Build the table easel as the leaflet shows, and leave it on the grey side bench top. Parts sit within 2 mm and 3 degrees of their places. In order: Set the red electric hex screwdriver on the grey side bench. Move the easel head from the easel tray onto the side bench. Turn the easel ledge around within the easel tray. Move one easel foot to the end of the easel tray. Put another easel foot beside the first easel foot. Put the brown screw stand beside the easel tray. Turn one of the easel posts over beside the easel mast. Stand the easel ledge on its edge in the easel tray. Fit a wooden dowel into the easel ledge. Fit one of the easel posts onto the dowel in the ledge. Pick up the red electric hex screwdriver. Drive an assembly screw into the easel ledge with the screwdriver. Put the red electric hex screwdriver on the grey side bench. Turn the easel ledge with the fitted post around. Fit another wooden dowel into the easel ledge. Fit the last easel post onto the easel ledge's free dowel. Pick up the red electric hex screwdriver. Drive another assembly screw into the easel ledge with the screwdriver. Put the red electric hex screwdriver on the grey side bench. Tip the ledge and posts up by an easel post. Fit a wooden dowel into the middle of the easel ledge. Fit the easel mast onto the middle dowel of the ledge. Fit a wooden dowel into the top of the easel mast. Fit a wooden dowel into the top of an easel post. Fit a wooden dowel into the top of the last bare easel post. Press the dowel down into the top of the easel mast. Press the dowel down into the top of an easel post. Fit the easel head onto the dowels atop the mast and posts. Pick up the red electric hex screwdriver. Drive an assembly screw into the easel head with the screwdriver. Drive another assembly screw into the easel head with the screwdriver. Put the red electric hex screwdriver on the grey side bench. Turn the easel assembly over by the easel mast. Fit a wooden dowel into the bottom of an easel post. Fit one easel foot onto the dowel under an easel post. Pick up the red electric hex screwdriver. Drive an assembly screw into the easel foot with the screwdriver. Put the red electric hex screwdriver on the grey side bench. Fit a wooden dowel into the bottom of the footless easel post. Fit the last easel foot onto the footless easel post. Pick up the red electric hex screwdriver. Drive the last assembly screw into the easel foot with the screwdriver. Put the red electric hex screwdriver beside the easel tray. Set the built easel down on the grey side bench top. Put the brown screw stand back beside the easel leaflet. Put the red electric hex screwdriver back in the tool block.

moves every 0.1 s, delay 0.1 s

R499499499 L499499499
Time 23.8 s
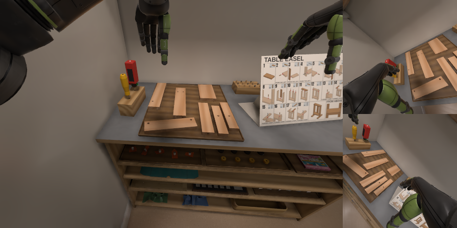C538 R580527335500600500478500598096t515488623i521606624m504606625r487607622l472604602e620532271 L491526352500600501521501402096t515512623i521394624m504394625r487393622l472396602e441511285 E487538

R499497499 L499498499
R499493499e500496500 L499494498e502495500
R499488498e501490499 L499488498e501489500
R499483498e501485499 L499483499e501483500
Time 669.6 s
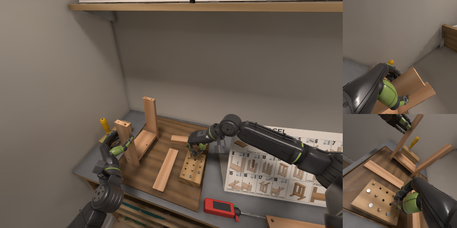C538 R522630347500600500408500539000t515540624i524550625m506555625r490541562l479540556e603585295 L452601345543499590590501457053t515487624i521420625m504419625r488418622l473424609e411628234 E487538

R455486517
R451489518
R449496517
R448502516
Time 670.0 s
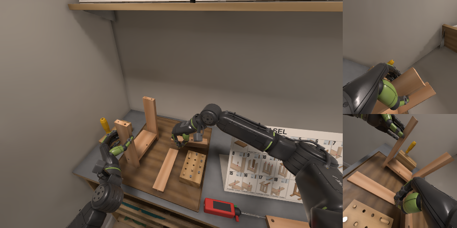C538 R503624355500600500408500539000t515540624i524550625m506555625r490541562l479540556e586587307 L452601345543499590590501457053t515487624i521419625m504419625r488418622l473424609e411628234 E487538

R449506515
R451507514
R456507512
R463506510502500501500
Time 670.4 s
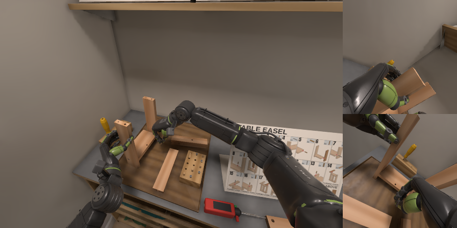C538 R481627361500600500408501539000t515540624i524550625m506555625r490541562l479540556e565588314 L452601345543499590590500457053t515487624i521419625m504419625r488419622l473424609e412628234 E487538

R472504508
R481503505
R488501503501501500500
R494500501
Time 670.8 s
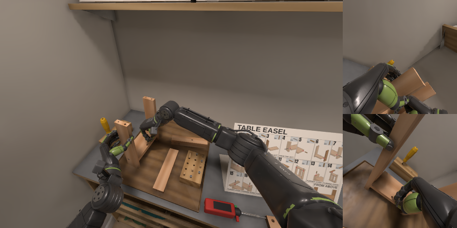C538 R470630365500600501408500539000t515540624i524550625m506555625r490541562l479540556e555588315 L452601345543499590590500457053t515487624i521419625m504419625r488419622l473424609e412628234 E487538

R498499500
R500499500
hold
hold
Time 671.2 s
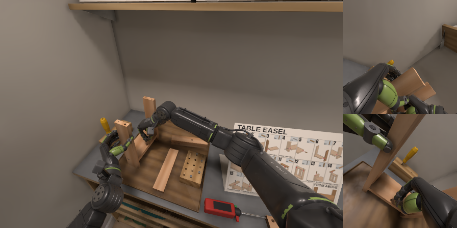C538 R468630365500600502408499539000t515540624i524550625m506555625r490541562l479540556e554588315 L452601345544499590590500456053t515487624i521419625m504419625r488419622l473424609e412628234 E487538

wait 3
R501499499
hold
R501499498
hold
R501499499
hold
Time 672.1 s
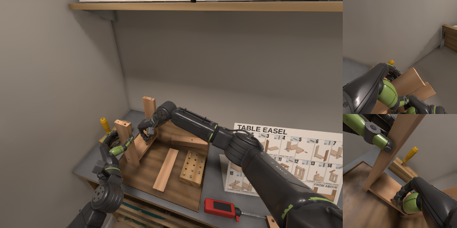C538 R469630365500600502408499539000t515540624i524550625m506555625r490541562l479540556e555588315 L452601345544499590590500456053t515487624i521419625m504419625r488419622l473424609e412628234 E487538

R498501497499500500500
R495504495499499500500
R496505496
R499504498500500500500
hold
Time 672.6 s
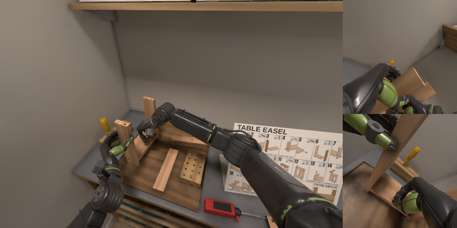C538 R467632364500600501408500539000t515540624i524550625m506555625r490541562l479540556e554589315 L452601345544499590590500456053t515487624i521419625m504419625r488419622l473424609e412628234 E487538

hold
hold
hold
hold
